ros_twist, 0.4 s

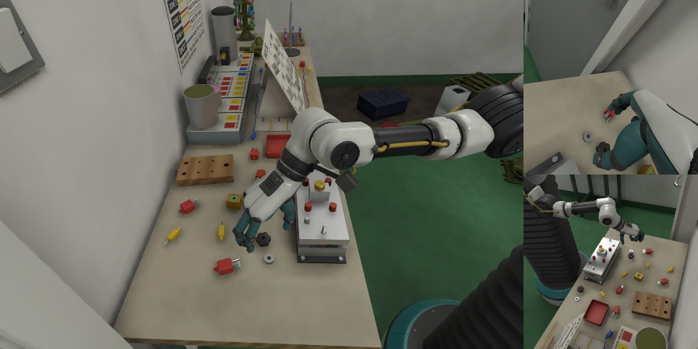R 590 -321 90, 3 0 -100, 98 20 3, 75, tips 15 4 124, 23 93 126, 6 95 125, -10 40 66, -22 39 59. Base. Camera 696 -2 550, -22 -71 -67, -94 33 -4

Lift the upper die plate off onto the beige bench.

twist: {linear: {x: -0.091, y: -0.044, z: 0.101}, angular: {x: 0.00, y: 0.02, z: 0.74}}
gripper: {position: 0.049}
thumb: {thumb_x: 0.000, thumb_y: 0.024, thumb_z: 0.000}
index: {index_x: 0.000, index_y: -0.021, index_z: 0.000}
middle: {middle_x: 0.000, middle_y: -0.026, middle_z: 0.000}
ring: {ring_x: 0.000, ring_y: 0.000, ring_z: 0.000}
little: {little_x: 0.000, little_y: 0.000, little_z: 0.000}
cmd_vel: {linear: {x: 0.000, y: 0.000}, angular: {z: 0.000}}
